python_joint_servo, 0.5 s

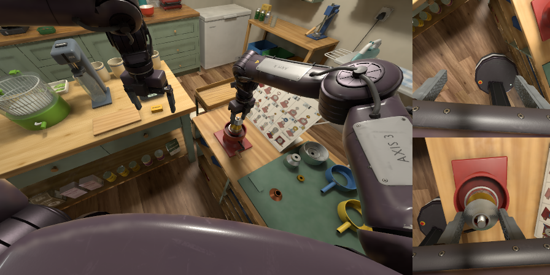R joints 100 5 -121 52 -72 26 104, 621 -89 185, 0 0 -100, 57 -82 0, 56. L joints 145 39 -131 107 -77 38 147, 462 223 373, 0 0 -100, 0 -100 0, 110. Torso joints 780. Base. Camera 130 10 691, 58 7 -81, 12 -99 0
right.servo_j([1.751, 0.082, -2.116, 0.903, -1.250, 0.462, 1.808])
right.gripper.move(0.056)
left.servo_j([2.533, 0.675, -2.291, 1.868, -1.339, 0.661, 2.573])
left.gripper.move(0.110)
torso.move(0.780)
base.move(0.000, 0.000, 0.000)

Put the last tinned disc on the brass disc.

right.servo_j([1.697, 0.077, -2.120, 0.882, -1.213, 0.431, 1.810])
right.gripper.move(0.048)
